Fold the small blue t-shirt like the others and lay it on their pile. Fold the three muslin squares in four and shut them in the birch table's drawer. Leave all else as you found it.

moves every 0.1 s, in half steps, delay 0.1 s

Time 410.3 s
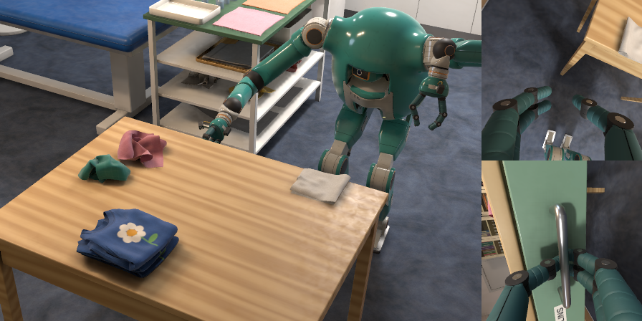C533 R478813746457530415514595527000t500497642i512504644m488504644e525805867 L656760710481591462402486515030t500524645i512477647m488477647e739718749

hold
Rt500514493i500490496m500489495
hold
Ri500490495
Rt500514492i500489495m500488495
R503502506t500515492
R507502511
R510502519t500516491i500488494m500488494
R512502527m500487494
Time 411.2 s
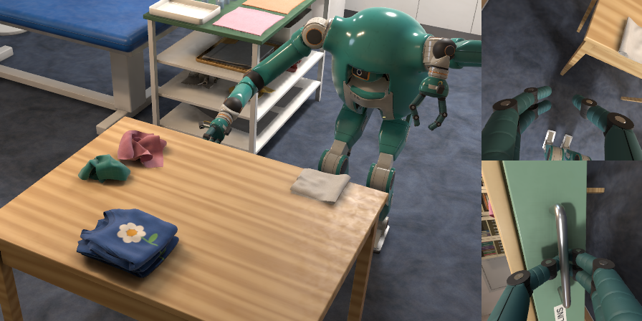C533 R479813748457530415514595527000t500497642i512503644m488503644e526806868 L656760710481591462402486515030t500524645i512477647m488477647e739718749

R515502531
R517502533
R515502533
R515500533
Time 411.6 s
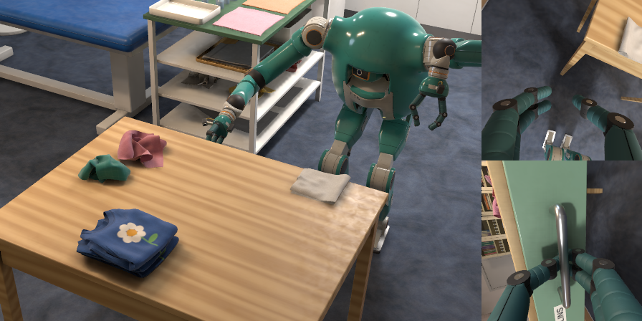C533 R482813754457530415514595527000t500497642i512503644m488503645e527807874 L656760710481591462402486515030t500524645i512477647m488477647e739718749

R515500533
R515502533
R515500531
R515500531
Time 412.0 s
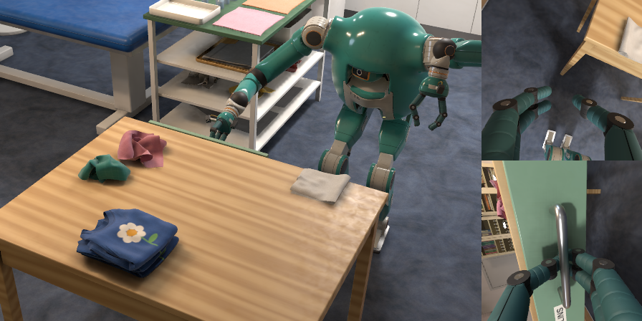C533 R485813760457531415514595527000t500497642i512503644m488503645e530808880 L656760710481591462402486515030t500524645i512477647m488477647e739718749

R515500533
R515500533
R515500533
R513500533500502500500
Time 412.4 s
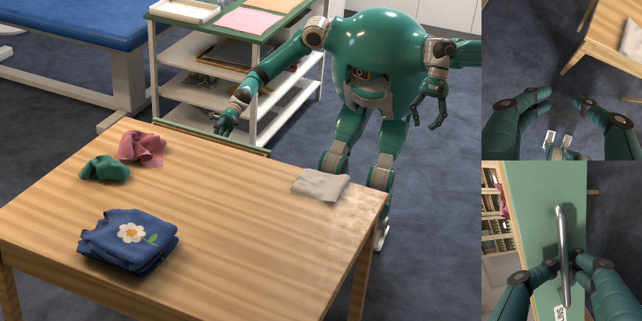C533 R488813766457531415514595527000t500497642i512503644m488503645e532808886 L656760709481591462402486515030t500524645i512477647m488477647e739718749

R513500533
R513500533
R513500533
R513500533
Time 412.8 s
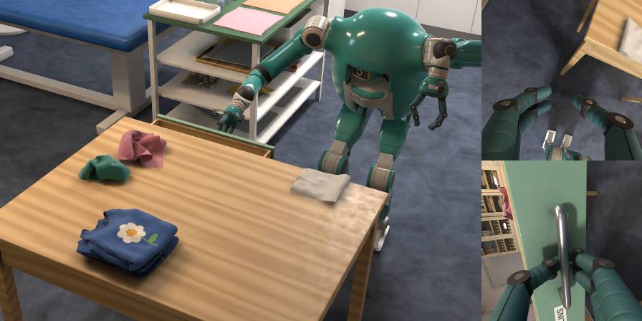C533 R491813771457531415514595527000t500498642i512503644m488503645e536809892 L656760709481591462402486515030t500524645i512477647m488477647e739718749

R513500533
R513500535
R513500535
R513500533
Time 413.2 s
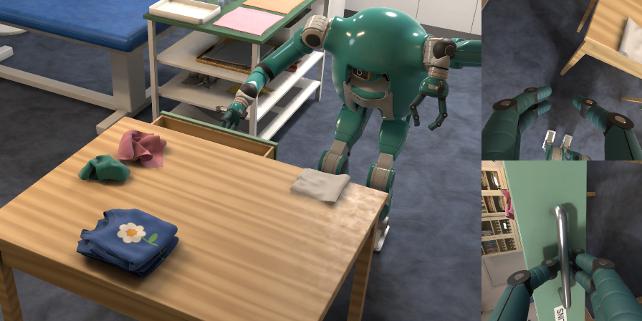C533 R494813778457531415514595527000t500498642i512503644m488503645e539809898 L656760709481591462402486515030t500524645i512477647m488477647e739718749

R513500529
R508500525
R506500518
Rt500516491
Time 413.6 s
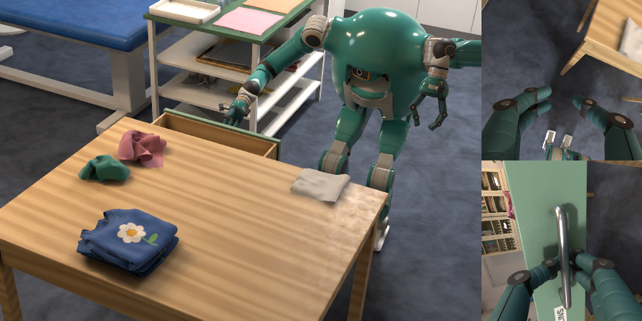C533 R496813782457531415514595527000t500498642i512503644m488503645e542808902 L656760709481591462402486515030t500524645i512477647m488477647e739718749

hold
hold
R501500508m500487493
R501500510i500487494
R503500514e515506509
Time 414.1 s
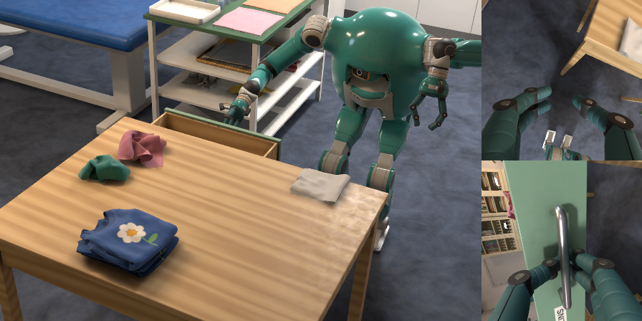C533 R496813782457531415514595527000t500498643i512503644m488503645e542808903 L656760709481591462402486515030t500524645i512477647m488477647e739718749

R503500516e519508508
R503500516
R503500516
R505500516
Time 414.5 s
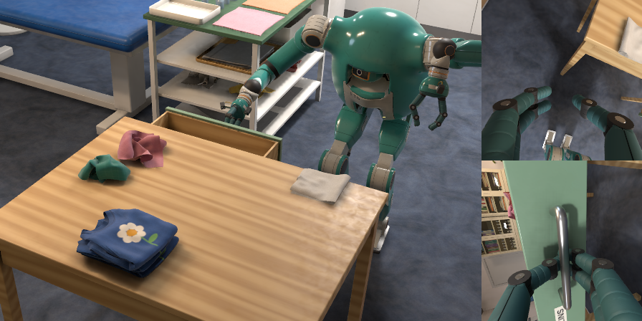C533 R497813784457531415514595527000t500498643i512503644m488503645e545809904 L656760709481591462402486515030t500524645i512477647m488477647e739718749

R505500516t500516490e517504511
R503500516e519506508
R503500516
R503500516
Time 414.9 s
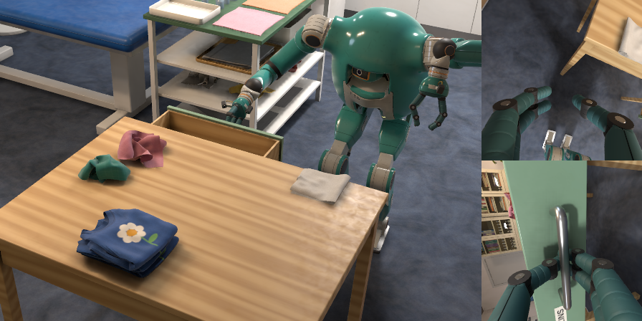C533 R498813787457531415514595527000t500498643i512503644m488503645e547810905 L656760709481591462402486515030t500524645i512477647m488477647e739718749

R503500516
R503500516e517504511
R505500516
R505500516
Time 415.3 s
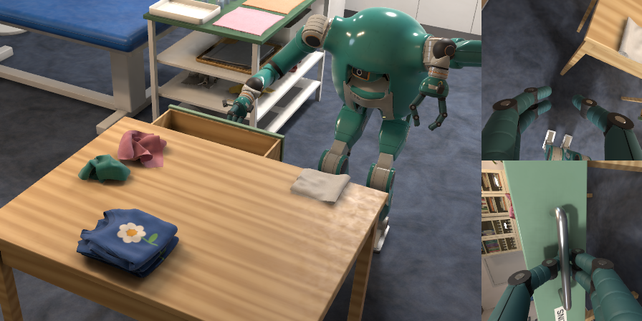C533 R500814789457531415514595527000t500498643i512503644m488503645e550811907 L656760709481591462402486515030t500524645i512477647m488477647e739718749

R503500516
R503500516e517502511
R503500516e521504508
R505500516e517502511
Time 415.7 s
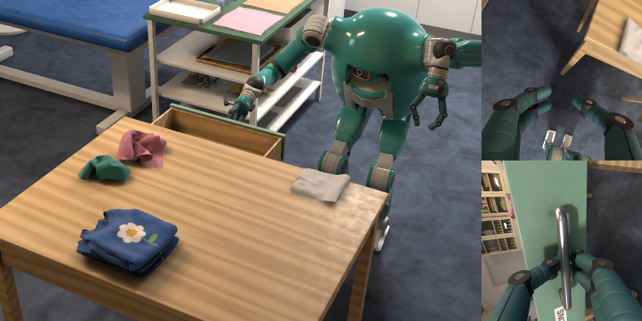C533 R501814791457531415514595527000t500498643i512503644m488503645e552810909 L656760709481591462402486515030t500524645i512477647m488477647e739718749

R505500516e515500511
R503500516
R503500516
R503500516
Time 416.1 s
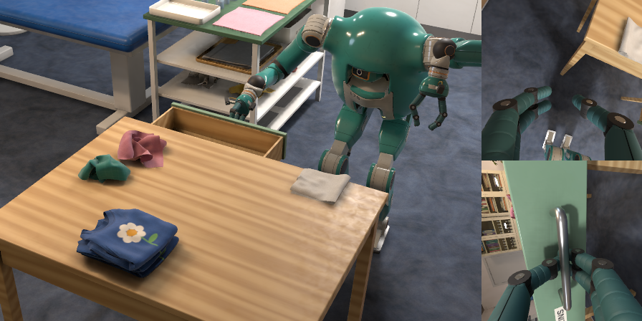C533 R502814794457531415514595528000t500498643i512503644m488503645e556811911 L656760709481591462402486515030t500524645i512477647m488477647e739718749

R503500516e519502508
R503500516e521504508
R505500516
R505498516
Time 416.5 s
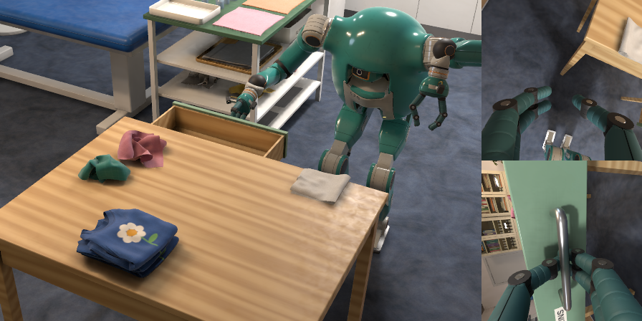C533 R503814795457531415514595527000t500498643i512503644m488503645e558811911 L656760709481591462402486515030t500524645i512477647m488477647e739718749

R503498516
R503500514498500500500
R501500512
hold
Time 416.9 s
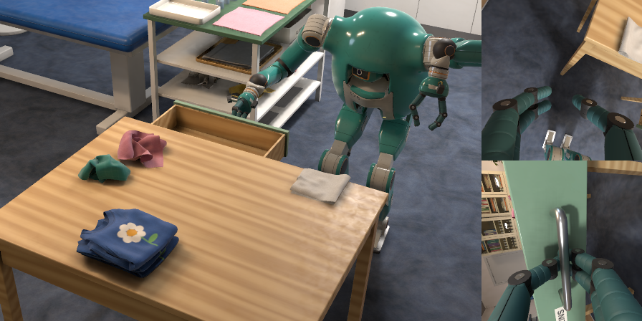C533 R504814798457530415514595527000t500498643i512503644m488503645e560810914 L656760709481591462402486515030t500524645i512477647m488477647e739718749

hold
hold
R500500500
hold
hold
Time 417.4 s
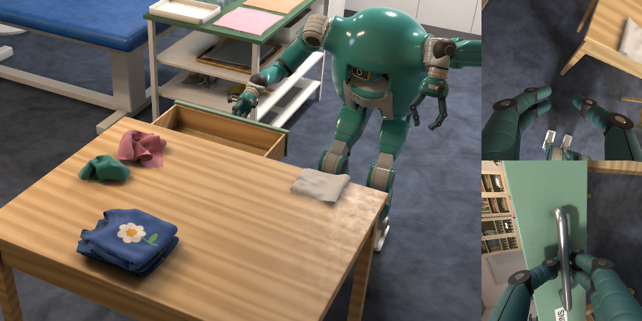C533 R504814797457530415514595527000t500498642i512503644m488503645e560811914 L656760710481591462402486515030t500524645i512477647m488477647e739718749

hold
R500500500
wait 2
Ri500488494
Rt500509495i500493497m500493497
R500500504t500498501i500501501m500501501
R498500504t500488502i500510502m500510502e510506497
Rt500489502e510506495
hold
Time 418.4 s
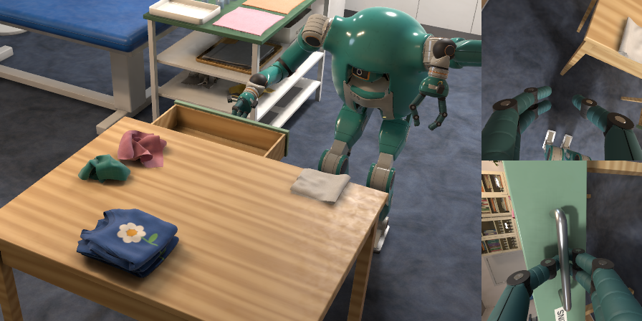C533 R504814798457530415514595527000t500492644i512508646m488508646e561811913 L656760710481591462402486515030t500524645i512477647m488477647e739718749

hold
Rt500495500i500505500m500505500
hold
Rt500497500
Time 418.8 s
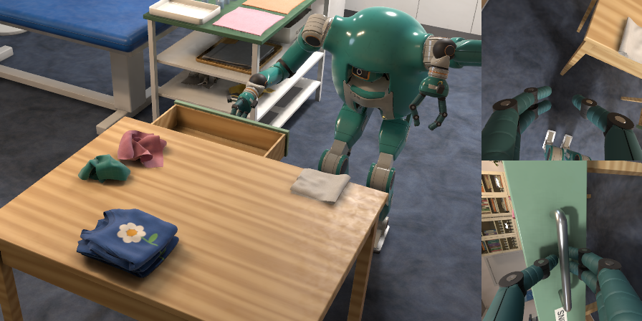C533 R504814798457530415514595527011t500486645i512513646m488513647e561811913 L656760710481591462402486515030t500524645i512477647m488477647e739718749

Rt500499501i500501500m500501500
Rt500496501i500504500m500504500
hold
Rt500497500
hold
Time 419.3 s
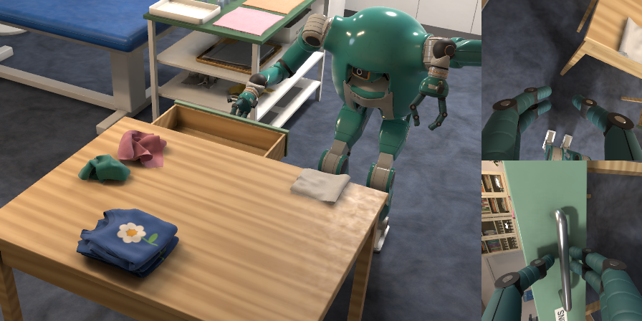C533 R504814798457530415514595527023t500479646i512519646m488519647e561811913 L656760710481591462402486515030t500524645i512477647m488477647e739718749

Rt500496500i500505500m500505500
Rt500496500
hold
hold
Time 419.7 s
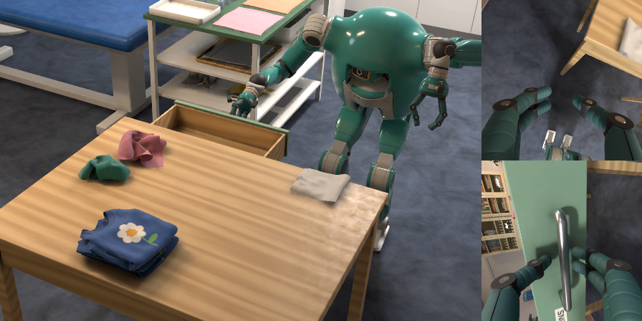C533 R504814798457530415514595527031t500476645i512524646m488524647e561811913 L656760710481591462402486515030t500524645i512477647m488477647e739718749

Rt500498500
hold
Rt500498500
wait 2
R505498508504500498500
R509498515506500497500t500498500
R512496525508500497500t500499500
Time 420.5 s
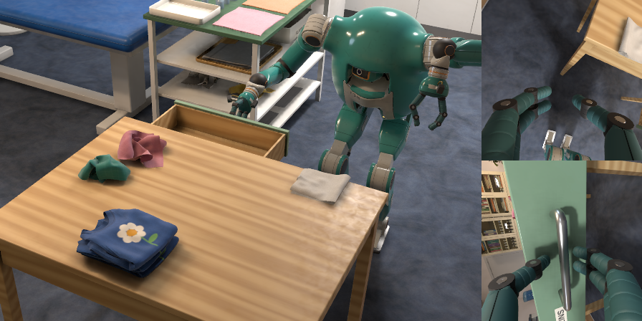C533 R504813799457532415515595528033t500474645i512524646m488524647e562810915 L656760710481591462402486515030t500524645i512477647m488477647e739718749

R515492529510502495500i500501500m500501500
R514490525511502493500
R509488515513500493500i500501500m500501500
R503484508521498490500e446474503
